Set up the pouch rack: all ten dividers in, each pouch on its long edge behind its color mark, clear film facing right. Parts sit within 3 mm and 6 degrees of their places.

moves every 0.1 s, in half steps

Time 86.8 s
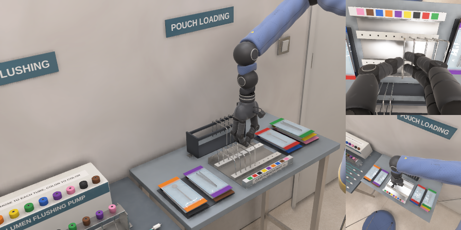C526 R561685563499600499417499444000t500489676i515511678m485511678e637552624

R502502501
R499504497
R500506496
R499504497
R501502498
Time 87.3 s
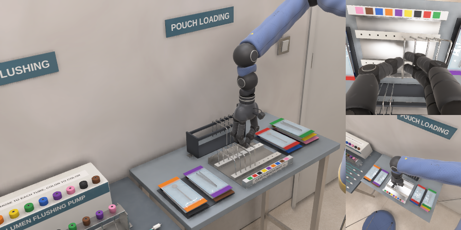C526 R560687564499600499417499445000t500489676i515511678m485511678e637553625

hold
hold
R500498496
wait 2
R501502498e502498501
R503508499
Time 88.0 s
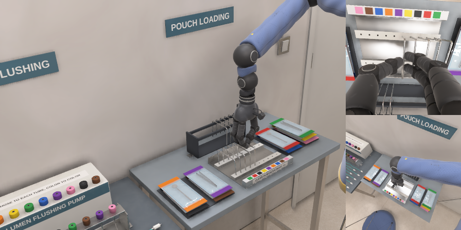C526 R561687564499600499417499444000t500489676i515511678m485511678e636553625

R503510499
R504510498t500506498i500495498m500494498
Rt500502499i500498499m500498499
Rt500499500i500501500m500501500
Rt500498500i500502500m500502500
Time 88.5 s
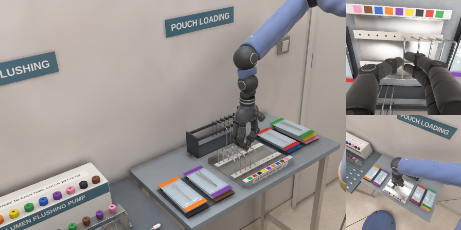C526 R561689564499600499417499444001t500488677i515511678m485511678e636554625

Rt500497500i500503500m500503500
hold
hold
hold
hold
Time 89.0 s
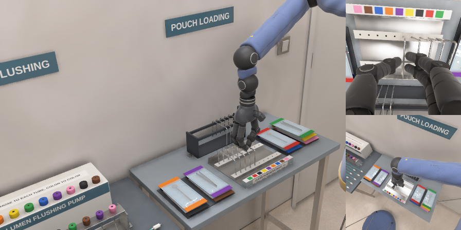C526 R561689564499600499417499444006t500485677i515513678m485514678e636554625

R497492493m500501500
R492482490i500501500m500502500
R491468495m500501500
R490458508
R480466542
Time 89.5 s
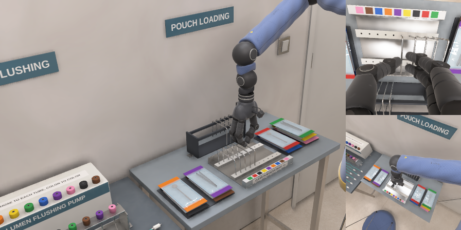C526 R559684564499600500417499444007t500485677i515514678m485515678e636550624

R465480575e520484502
R456490595e513488501
R452492600t500499500e507494500
R451492601503498499500e504496500
R452492600e494502499
